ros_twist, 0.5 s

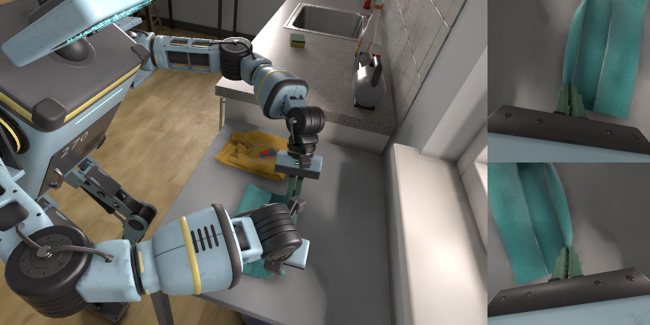R 675 -127 846, 11 37 -92, 99 -1 11, 4. L 670 55 846, 11 -37 -92, -99 0 -11, 4. Base. Camera 662 -496 1437, -18 72 -67, 95 31 8

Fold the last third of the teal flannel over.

right_twist: {linear: {x: -0.041, y: 0.001, z: 0.039}, angular: {x: 0.00, y: -0.27, z: 0.02}}
right_gripper: {position: 0.006}
left_twist: {linear: {x: -0.042, y: 0.001, z: 0.039}, angular: {x: 0.00, y: -0.26, z: 0.00}}
left_gripper: {position: 0.006}
cmd_vel: {linear: {x: 0.000, y: 0.000}, angular: {z: 0.000}}
